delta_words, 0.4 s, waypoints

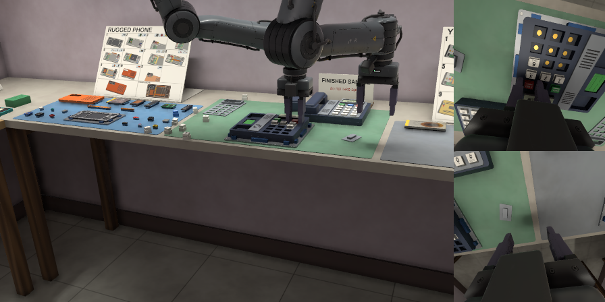R 374 393 1213, 0 100 1, 91 0 -42, 71. L 178 454 1354, 0 100 0, -91 0 42, 27. Base. Camera 494, -2 38 93, 100 6 0

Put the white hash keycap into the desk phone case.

L up 2 tipaway 0 close 4 B500500500
